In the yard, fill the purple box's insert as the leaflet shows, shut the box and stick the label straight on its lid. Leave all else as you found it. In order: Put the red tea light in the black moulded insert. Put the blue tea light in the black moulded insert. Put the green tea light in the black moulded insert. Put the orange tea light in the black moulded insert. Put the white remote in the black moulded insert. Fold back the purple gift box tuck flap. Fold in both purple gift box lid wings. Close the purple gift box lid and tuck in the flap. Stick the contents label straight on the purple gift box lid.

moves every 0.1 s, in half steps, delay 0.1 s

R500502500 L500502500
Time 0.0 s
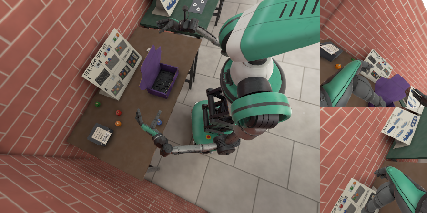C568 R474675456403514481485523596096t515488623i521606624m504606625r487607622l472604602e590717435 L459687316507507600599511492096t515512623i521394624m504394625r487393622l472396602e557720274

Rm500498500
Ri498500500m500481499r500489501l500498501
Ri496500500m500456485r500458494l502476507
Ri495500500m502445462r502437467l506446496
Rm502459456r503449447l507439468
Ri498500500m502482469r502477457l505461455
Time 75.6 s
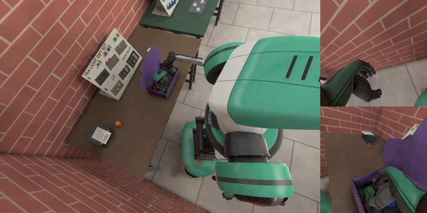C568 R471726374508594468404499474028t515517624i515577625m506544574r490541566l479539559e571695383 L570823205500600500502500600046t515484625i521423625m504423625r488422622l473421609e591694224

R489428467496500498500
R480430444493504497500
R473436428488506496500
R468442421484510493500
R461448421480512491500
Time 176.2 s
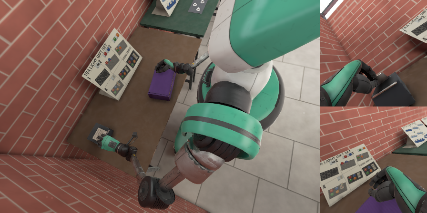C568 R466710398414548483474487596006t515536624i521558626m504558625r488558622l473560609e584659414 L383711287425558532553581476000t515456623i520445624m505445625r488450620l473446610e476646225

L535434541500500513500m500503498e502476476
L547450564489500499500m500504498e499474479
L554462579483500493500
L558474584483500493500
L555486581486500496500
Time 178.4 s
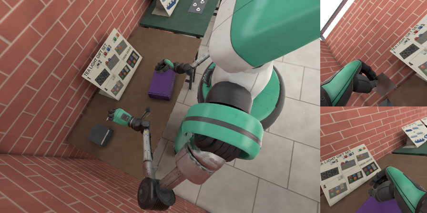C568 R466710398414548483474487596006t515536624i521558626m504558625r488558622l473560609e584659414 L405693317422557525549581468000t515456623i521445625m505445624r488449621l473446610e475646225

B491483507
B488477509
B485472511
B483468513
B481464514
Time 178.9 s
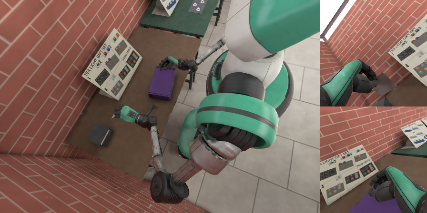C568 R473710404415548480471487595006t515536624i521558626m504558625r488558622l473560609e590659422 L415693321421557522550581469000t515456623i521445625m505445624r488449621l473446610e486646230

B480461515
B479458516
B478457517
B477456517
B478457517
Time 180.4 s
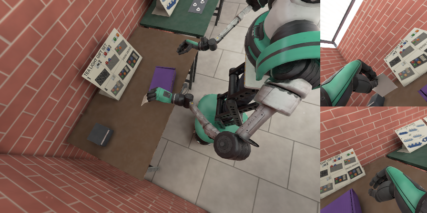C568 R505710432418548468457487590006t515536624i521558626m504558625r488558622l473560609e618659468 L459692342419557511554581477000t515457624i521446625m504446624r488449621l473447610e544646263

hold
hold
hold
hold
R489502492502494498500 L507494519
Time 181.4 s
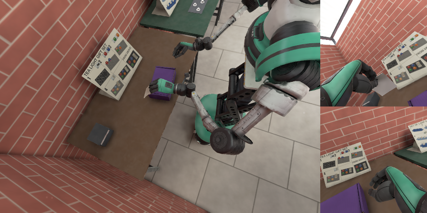C568 R497710426427556460446489583006t515536624i521558626m504558625r488558622l473560609e612659468 L463689353422561512559579483000t515457624i521446625m504446624r488449621l473447610e542650269

R451498469506470483500 L532526594512502502500e493544572
R448500465506468483500 L534538590508506513500e501546577
R448502463508468485500 L532544580503508522500e505542576
R450504463508468487500 L533548570502508526500e509536573
R453504467508468487500 L528540552503506520500
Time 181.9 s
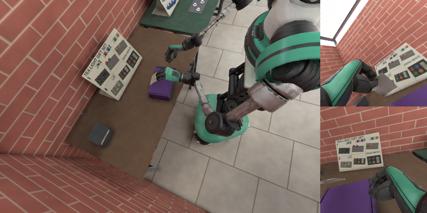C568 R484710415452569446422494562006t515536624i521558626m504558625r488558622l473560609e596656470 L472697379418554519553584488000t515457624i521446625m504446624r488449621l473447610e541661288

R453504471508470489500 L520528537502504512500
R455506470508472489500 L509516519501502506500
R457506472508474489500
R462504475507480493500
R468504478505486495500
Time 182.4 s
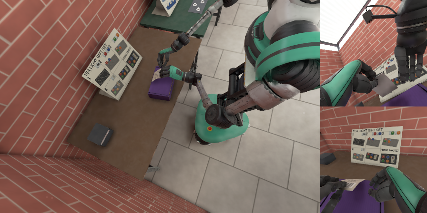C568 R473712408472576441409499541006t515536624i521558626m504558625r488558622l473560609e577647469 L475701386414547522545588488000t515457624i521446625m504446624r488449621l473447610e543665298

R484504488 Lt501492497m500505497
R495502497500498498500
hold
hold
R500502500
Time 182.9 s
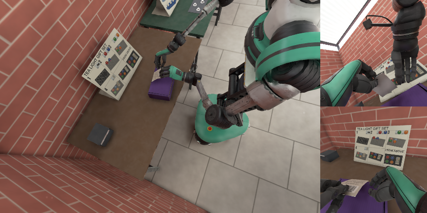C568 R469712405478577441406500535006t515536624i521558626m504558625r488558622l473560609e570644467 L475701386414547522545588488000t516457624i521446625m504446624r488449621l473447610e543665298

hold
hold
hold
L502520498498502500500
L501536496496502501500
L502540498496502501500
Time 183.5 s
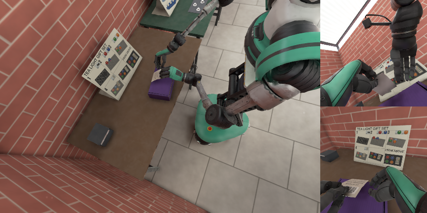C568 R469712405478577441406500535006t515536624i521558626m504558625r488558622l473560609e570644467 L475704386415547522545588487000t516457624i521446625m504446624r488449621l473447610e543666298

L502534498
L510530499
R499502496 L516530496
R495502481 L518530495
R488504461502498500500e479504479 L516530496
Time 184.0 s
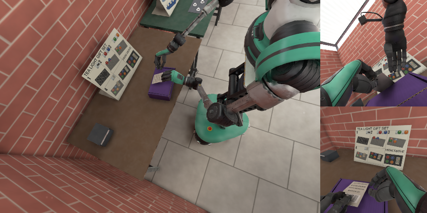C568 R469712405478577441406500535006t515536624i521558626m504558625r488558622l473560609e570644467 L477711385415547522545588486000t516457624i521446625m504446624r488449621l473447610e545667301

R480506436e468510462 L514530498
R474508419500498500500e464516447 L510528497
R473514415500498502500e464520439 L506518497
R477520425
R487530451500498500500
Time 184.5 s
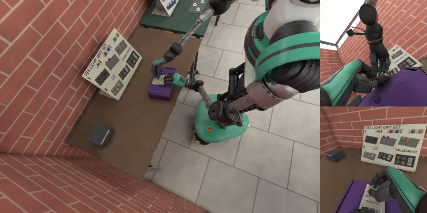C568 R463714386479578441406500533006t515536624i521558626m504558625r488558622l473560609e562647455 L480718384415547522545588486000t516457624i521446625m504446624r488449621l473447610e547669303

R495534479
R499524496
hold
R502506502
hold
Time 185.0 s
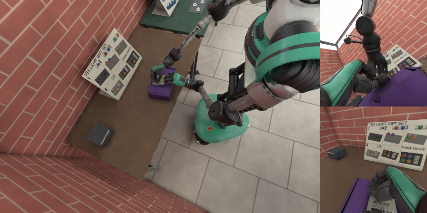C568 R462719381480578440405500532006t515536624i521558626m504558625r488557622l473560609e559651448 L480718384415547522545588486000t516457624i521446625m504446624r488449621l473447610e547669303

hold
R500510500
R500514500r499501500
R502516502
R504516501l499500500
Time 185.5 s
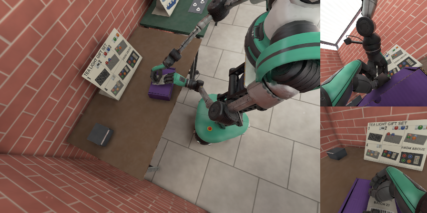C568 R462719381479578441405499532006t515536624i521558626m504558625r488556621l473560609e559651447 L480718384415547522545588486000t516457624i521446625m504446624r488449621l473447610e547669303

R504518501
R504520501r499503502
hold
Rr499504502
Rr499505503l498501501
Li499508497
hold
Rr498506503
Rl497502500 Lt500493498i499506498m500503499
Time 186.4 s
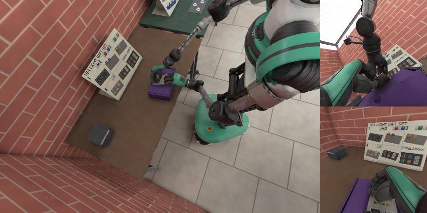C568 R462719381479578441405499532006t515536624i521558626m504558625r488556620l474559609e559651447 L480718384415547522545588486000t516457624i521446625m504447624r488449621l473447610e547669303

R504522501r498507503 Lt500498499i500502499m500501499
Rr498507504 Lt500501500i500499500m500499500l500499500
Lt500501500i500498500m500498500r500498500l500498500
R504520501r498508504 Lt500502500i500498500m500497500r500497500l500497500
L498504500t500502500i500497500m500497500r500496500l500497500
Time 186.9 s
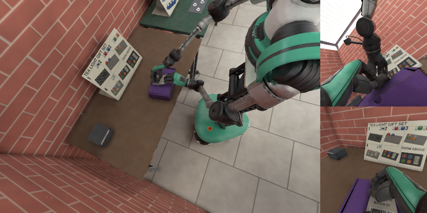C568 R462719381479578441405499532006t515536624i521558626m504558625r488556621l473560609e559651447 L480718384415547522545588486000t515459624i521445625m504445624r488448621l473446610e547669303

Lt500507500i500494500m500494500r500492500l500494500
Rr498509504l498500500 Lt500511500i500493500m500494501r500491500l500490500
Lt500512500i500495501m500495501r500491501
Lt500509500i500497501m500497501l500494500
Rr498510504 Lt499506500
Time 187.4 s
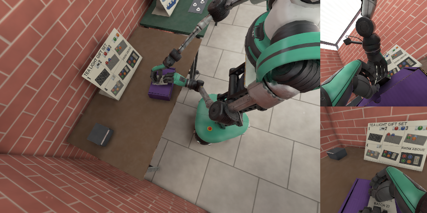C568 R462719381479578441405499532006t515536624i521558626m504558625r488556621l472560609e559651447 L480718384415547522545588486019t516471624i521437625m504438625r488437621l473435610e547669303

Rl498500501 Lt499503500
Rr498511504 Lt499501500
Rl497499500 Lt499499500
R502522502r498511504l497499500 Lt499498500
Rr498511504 Lt499497500
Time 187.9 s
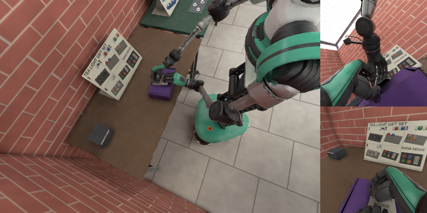C568 R462719381479578441405499532006t515536624i521558626m504558625r488557621l472560609e559651447 L480718385414547522545588486023t515475624i521437625m504437625r488436622l473434610e547669303

Rr498512504 L502504498t499497500
L508504497t499497500
Rl497499500 L510504497
L514504496t498497500
Rr498513505l496500500 L516502496
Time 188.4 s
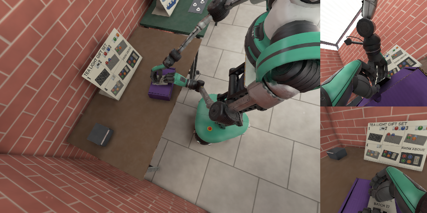C568 R462719381479578441405499532006t515536624i521558626m504558625r488556621l472559609e559651447 L481718384414547522545588486020t516471625i521437625m504437625r488436622l473434610e548670303

R504520501 L518502497
Rr497514505 L516504498t500499499
L510506497
L508504497t501501500
L508504499
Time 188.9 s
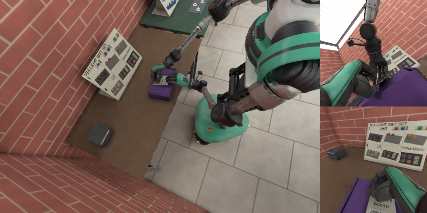C568 R462719381479578441405499532006t515536624i521558626m504558625r488558622l471559609e559651447 L485718383414547522545588486018t514469624i521437625m504437625r488436622l473433610e549670301

L508504499
L508504497
L506504497
Rl497501500
Rr498513504
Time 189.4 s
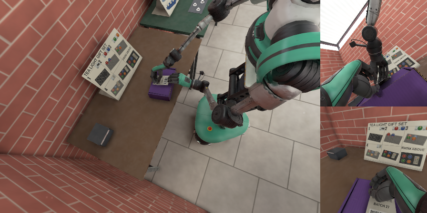C568 R462719381479578441405499532006t515537624i521558626m504558625r487558622l471559609e559651447 L488718382415547522545588486019t515470624i521437625m504437625r488436622l473433610e550670299

Rl496500500
hold
hold
Rl495500501
L494506501
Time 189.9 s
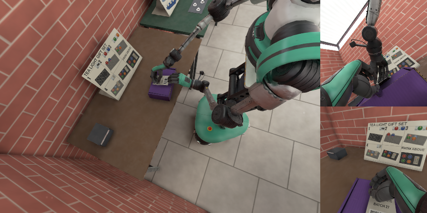C568 R462719381479578441405499532006t515537624i521558626m504558625r488558622l471558609e559651447 L488718383414547522545588486019t515470624i521437625m504437625r488436622l473433610e550670299

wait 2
Rl494501500 L496504501
Rr498513503
R500520502l493500500 L498504500
L514506496
Rl494500500 L531510491e506500489
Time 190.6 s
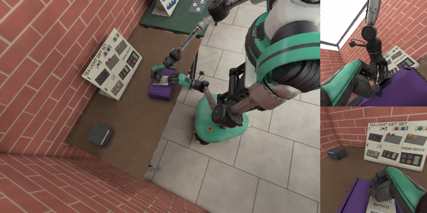C568 R462719381479578441405499532006t515537624i521558626m504558625r487559622l470558609e559651447 L488718383415547522545588486019t515470624i521437625m504437625r488436622l473433610e550670300

L537524492499500492500
L532540497498498484500
Rr498511503 L521552503496498476500
Rr498510503 L507552509496496472500
Rl495500501 L492544511497498478500
